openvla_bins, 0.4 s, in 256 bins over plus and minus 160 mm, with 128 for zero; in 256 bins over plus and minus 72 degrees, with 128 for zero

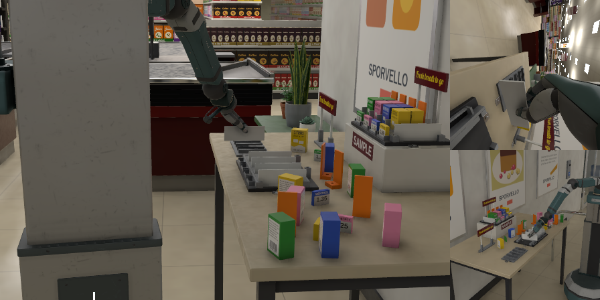R 62 -70 1934, 63 68 36, -24 -27 93, 0, tips 15 38 124, 21 52 126, 4 54 125. Base. Camera 1348, 1 -97 -24

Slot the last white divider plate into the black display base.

128 128 128 128 128 128 0 128 128 128 128 128 128 128 128 128 111 128 129
